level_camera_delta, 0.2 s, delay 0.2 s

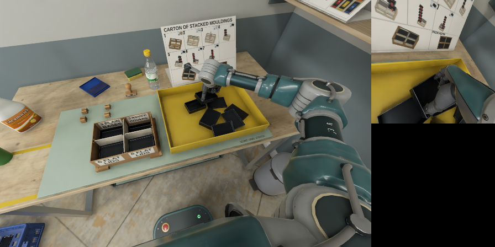R 105 529 539, -11 99 -5, 48 9 87, 54, tips 12 -2 125, 13 91 125, 6 43 74, -10 40 67, -21 39 60. Base. Camera 579, 0 83 56, 100 0 0

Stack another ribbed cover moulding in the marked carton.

R500493500500500500523t499483495i500512498r500500500l500500500 B500500500
